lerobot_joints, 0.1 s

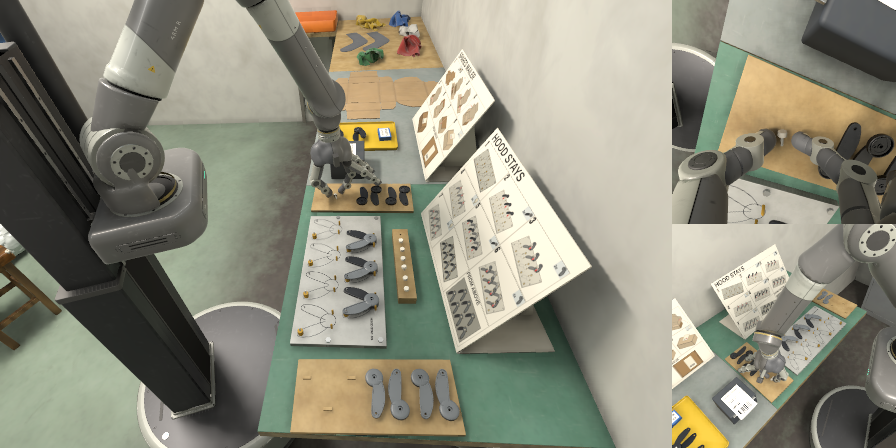R joints -23 34 -5 120 -2 28 8, 500 147 840, 3 0 -100, 100 -1 3, 16, tips 0 -21 176, 30 125 156, 0 19 178, -30 125 157. Torso joints 771. Base. Camera 307 -674 1485, 16 71 -68, 96 -27 -6
{"j1.pos": -23.2, "j2.pos": 34.4, "j3.pos": -4.9, "j4.pos": 120.1, "j5.pos": -2.0, "j6.pos": 27.9, "j7.pos": 7.8, "grip.pos": 11, "thumb_x.pos": 0.0, "thumb_y.pos": -21.0, "thumb_z.pos": 175.7, "index_x.pos": 30.3, "index_y.pos": 125.2, "index_z.pos": 156.4, "middle_x.pos": 0.0, "middle_y.pos": 18.7, "middle_z.pos": 178.2, "ring_x.pos": -30.3, "ring_y.pos": 124.7, "ring_z.pos": 156.8, "t1.pos": 771.3, "forward.pos": 0.0, "left.pos": 0.0, "turn_left.pos": 0.0}

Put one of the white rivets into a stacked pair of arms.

{"j1.pos": -23.1, "j2.pos": 35.3, "j3.pos": -4.6, "j4.pos": 120.2, "j5.pos": -1.4, "j6.pos": 26.6, "j7.pos": 8.1, "grip.pos": 11, "thumb_x.pos": 0.0, "thumb_y.pos": -20.6, "thumb_z.pos": 175.7, "index_x.pos": 30.3, "index_y.pos": 125.3, "index_z.pos": 156.1, "middle_x.pos": 0.0, "middle_y.pos": 18.8, "middle_z.pos": 178.2, "ring_x.pos": -30.3, "ring_y.pos": 123.9, "ring_z.pos": 157.2, "t1.pos": 771.3, "forward.pos": 0.0, "left.pos": 0.0, "turn_left.pos": 0.0}
